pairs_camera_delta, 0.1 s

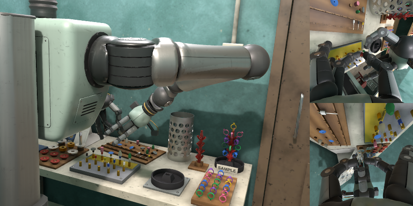R -128 116 1161, -69 60 41, -38 17 -91, 12, tips 0 -16 129, 23 99 133, 0 14 131, -23 102 130. L -151 90 1169, 55 83 -6, 71 -50 -49, 3, tips 0 12 145, 23 -77 145, 0 -8 146, -23 -78 145. Base. Camera 500, 5 -97 -22

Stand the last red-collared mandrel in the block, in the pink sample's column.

R: position x=+15 y=-1 z=-5 rotation rx=-1.0 ry=+5.2 rz=-0.7 grip=-1 thumb thumb_x=+0 thumb_y=+1 thumb_z=+0 index index_x=+0 index_y=+4 index_z=-4 middle middle_x=+0 middle_y=-1 middle_z=+0 ring ring_x=+0 ring_y=+0 ring_z=+0 | L: position x=-16 y=-28 z=+10 rotation rx=+1.0 ry=-3.9 rz=+1.5 grip=-3 thumb thumb_x=+0 thumb_y=-8 thumb_z=-3 middle middle_x=+0 middle_y=+12 middle_z=-5 ring ring_x=+0 ring_y=+0 ring_z=+0 | base forward=+0 left=+0 turn_left=+0.0
